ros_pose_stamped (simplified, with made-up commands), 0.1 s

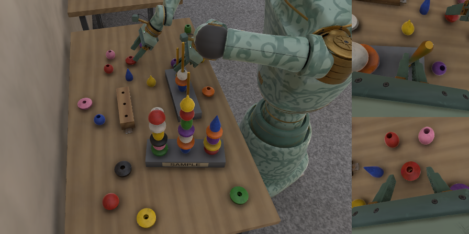R 655 -208 55, 63 10 -77, 16 -99 0, 68. L 479 -76 79, 64 -1 -77, -2 -100 0, 9. Base. Camera 529 777 826, -3 -62 -78, -100 6 0
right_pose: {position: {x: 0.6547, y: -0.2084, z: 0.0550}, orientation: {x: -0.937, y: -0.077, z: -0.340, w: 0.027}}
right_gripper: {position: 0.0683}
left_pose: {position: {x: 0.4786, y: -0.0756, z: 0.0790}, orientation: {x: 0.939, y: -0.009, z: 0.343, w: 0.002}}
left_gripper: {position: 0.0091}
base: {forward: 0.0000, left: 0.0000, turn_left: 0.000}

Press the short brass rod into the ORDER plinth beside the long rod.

right_pose: {position: {x: 0.6545, y: -0.2085, z: 0.0546}, orientation: {x: -0.937, y: -0.077, z: -0.340, w: 0.027}}
left_pose: {position: {x: 0.4784, y: -0.0759, z: 0.0814}, orientation: {x: 0.939, y: -0.009, z: 0.342, w: 0.002}}
left_gripper: {position: 0.0221}
base: {forward: -0.0001, left: 0.0000, turn_left: 0.000}
